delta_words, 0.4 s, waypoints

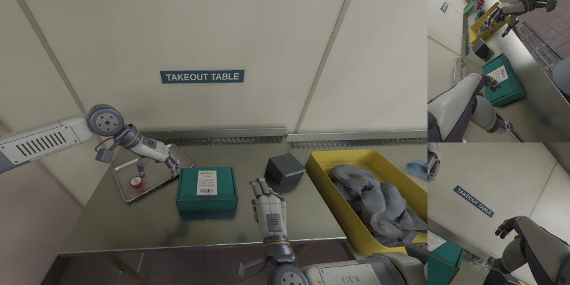R 128 444 293, -4 47 88, -2 -88 47, 50, tips 15 14 124, 23 79 125, 6 80 125, -10 40 66, -21 39 59. L -181 414 344, -12 99 -1, -97 -12 -19, 80, tips 15 0 124, 24 -94 126, 6 -95 125, -10 -40 66, -21 -39 60. Camera 615, 0 64 77, 100 0 0

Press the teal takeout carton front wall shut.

done
